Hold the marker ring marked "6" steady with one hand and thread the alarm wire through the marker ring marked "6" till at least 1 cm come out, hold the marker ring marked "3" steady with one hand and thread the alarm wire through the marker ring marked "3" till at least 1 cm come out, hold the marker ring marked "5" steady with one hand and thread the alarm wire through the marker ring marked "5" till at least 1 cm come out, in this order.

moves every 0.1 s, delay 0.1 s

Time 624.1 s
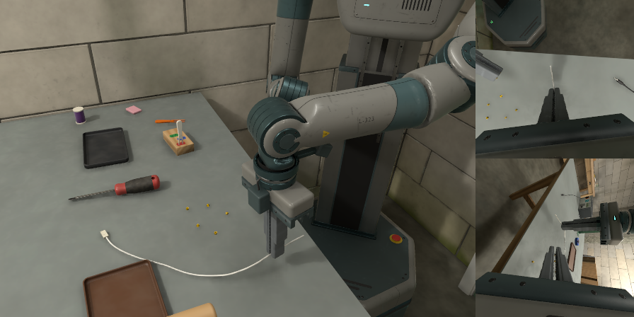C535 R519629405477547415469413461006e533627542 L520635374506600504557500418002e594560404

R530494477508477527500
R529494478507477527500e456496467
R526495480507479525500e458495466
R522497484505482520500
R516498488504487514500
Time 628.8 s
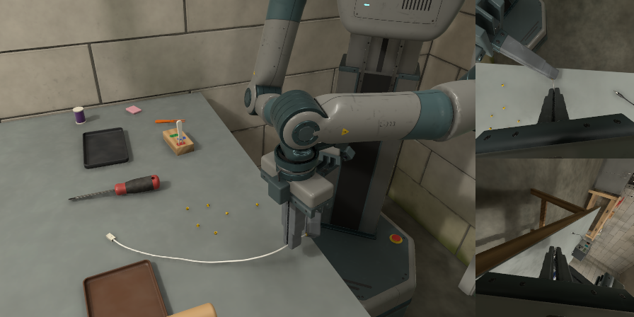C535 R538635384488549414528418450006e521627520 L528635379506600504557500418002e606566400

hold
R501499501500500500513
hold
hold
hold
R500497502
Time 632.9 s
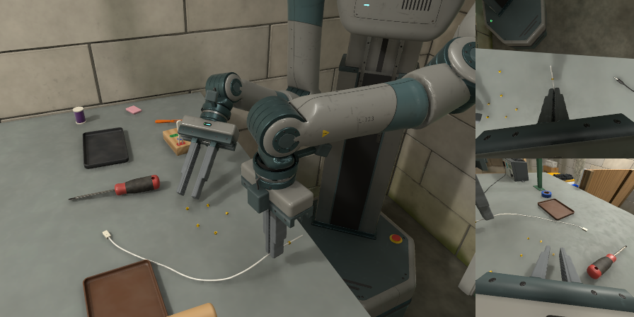C535 R475635413472560425406500535025e551629518 L519635374506600504557500418002e594560405

hold
hold
hold
hold
hold
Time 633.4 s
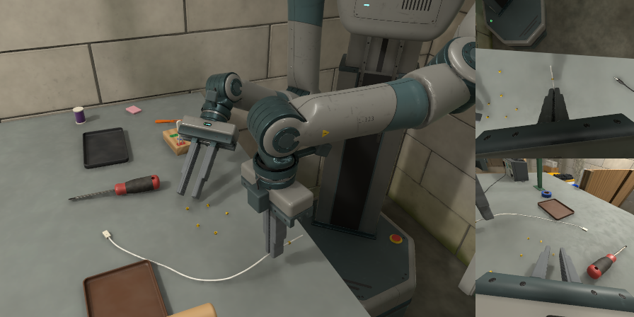C535 R475635413472560425406500535025e551629518 L519635374506600504557500418002e594560405

hold
hold
hold
hold
hold
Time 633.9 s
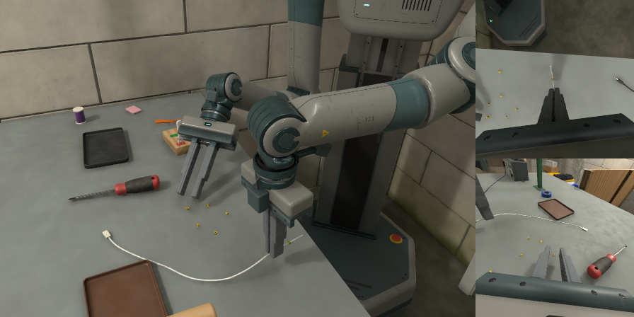C535 R475635413472560425406500535025e551629518 L519635374506600504557500418002e594560405

hold
hold
hold
hold
hold
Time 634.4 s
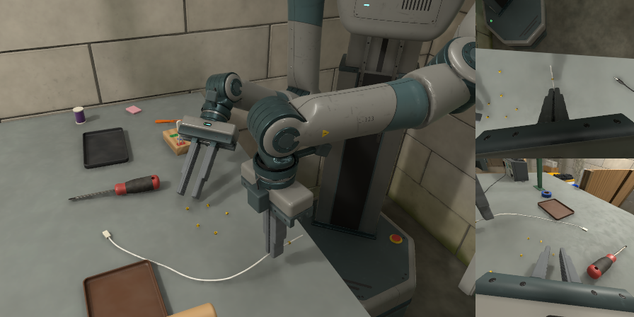C535 R475635413472560425406500535025e551629518 L519635374506600504557500418002e594560405

hold
hold
hold
hold
hold
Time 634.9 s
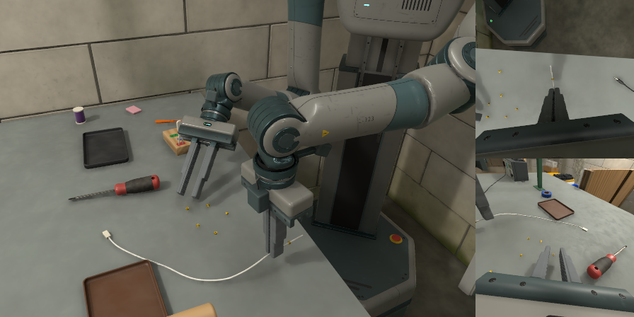C535 R475635413472560425406500535025e551629518 L519635374506600504557500418002e594560405

hold
hold
hold
hold
hold
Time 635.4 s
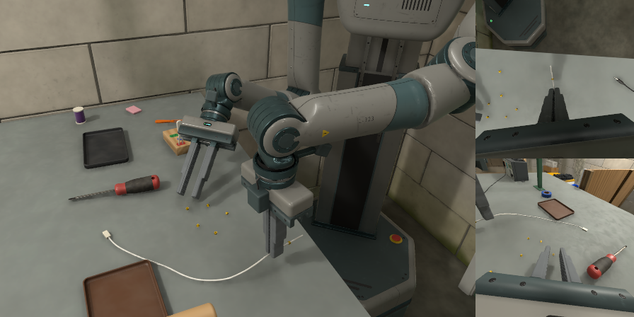C535 R475635413472560425406500535025e551629518 L519635374506600504557500418002e594560405

hold
hold
hold
hold
hold
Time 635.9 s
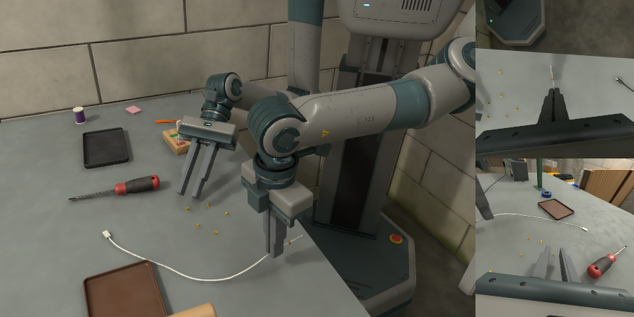C535 R475635413472560425406500535025e551629518 L519635374506600504557500418002e594560405

hold
hold
hold
hold
hold
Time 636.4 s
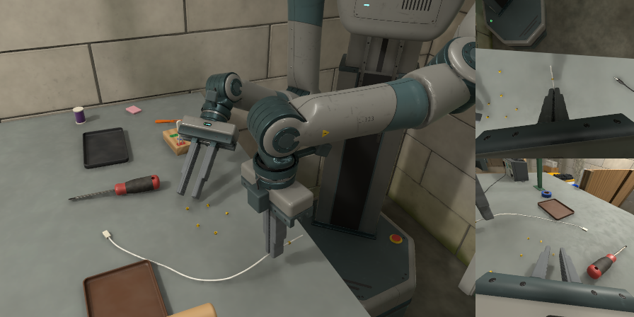C535 R475635413472560425406500535025e551629518 L519635374506600504557500418002e594560405

hold
hold
hold
hold
hold
